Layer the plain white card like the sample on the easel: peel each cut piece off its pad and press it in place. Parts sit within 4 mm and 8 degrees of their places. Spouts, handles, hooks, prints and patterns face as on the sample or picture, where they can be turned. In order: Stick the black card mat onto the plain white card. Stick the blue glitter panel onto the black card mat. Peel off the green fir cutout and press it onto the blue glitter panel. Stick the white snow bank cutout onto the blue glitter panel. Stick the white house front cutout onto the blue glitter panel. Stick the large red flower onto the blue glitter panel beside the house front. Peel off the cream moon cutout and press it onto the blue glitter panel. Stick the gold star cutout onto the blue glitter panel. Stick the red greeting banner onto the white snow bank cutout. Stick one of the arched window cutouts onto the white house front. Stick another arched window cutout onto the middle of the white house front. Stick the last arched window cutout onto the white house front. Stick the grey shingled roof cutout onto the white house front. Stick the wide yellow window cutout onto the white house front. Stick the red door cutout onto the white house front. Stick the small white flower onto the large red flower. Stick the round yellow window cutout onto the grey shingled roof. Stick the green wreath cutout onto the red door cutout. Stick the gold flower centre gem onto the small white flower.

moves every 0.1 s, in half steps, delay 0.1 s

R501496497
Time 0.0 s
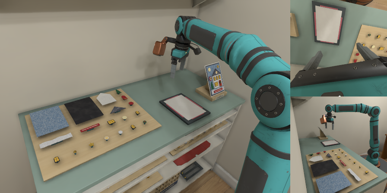C533 R555604466500600500449500414110

E509490
E529468
R501498497 E551442
E563430
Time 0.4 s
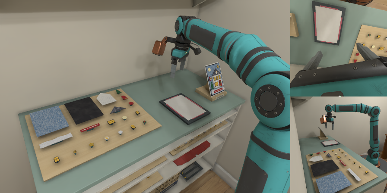C533 R554604466500600500449500414110

E554440
hold
hold
hold
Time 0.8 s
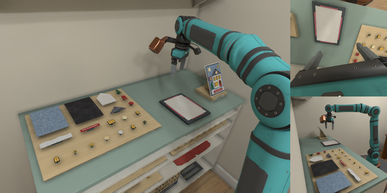C533 R555604466500600500449500414110

hold
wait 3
R510498494
R523498488
R551498479
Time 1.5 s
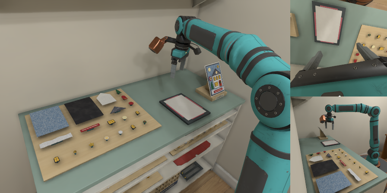C533 R555604466500600500449500414110

R573498470
R599498462
R614500458
R624500454
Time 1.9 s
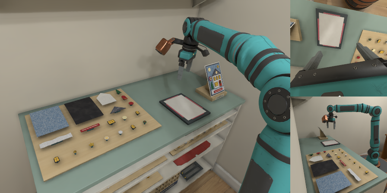C533 R567605462500600500449500414110

R626502454
R626500454
R628502453
R628500453
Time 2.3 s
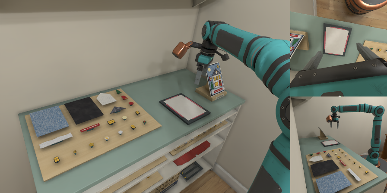C533 R585605455499600500449500414110

R628502453
R628502453
R628500453
R628500453
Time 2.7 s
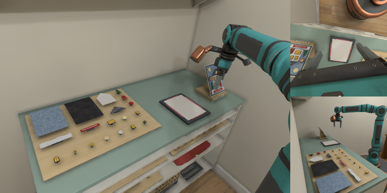C533 R609606447499600500449500414110

R628500453
R628502453
R626502454
R612502458
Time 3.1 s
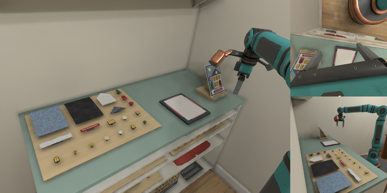C533 R627606441499600500449500414110

R594500463
R568500474
R545498483
R524498490
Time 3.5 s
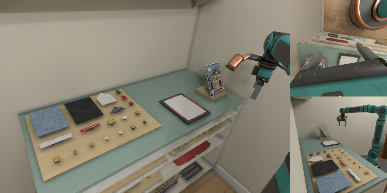C533 R644607435499600500449500414110

hold
hold
hold
hold
hold
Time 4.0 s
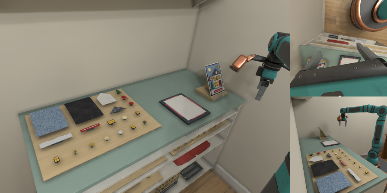C533 R646607434500600500449500414110

hold
R501496495
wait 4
E493500
E474500
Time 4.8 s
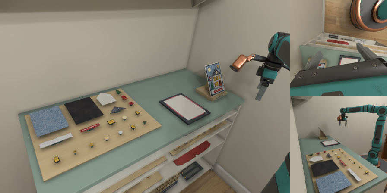C533 R646607434500600500449500414110

E445501
E411501
E381502
E358502
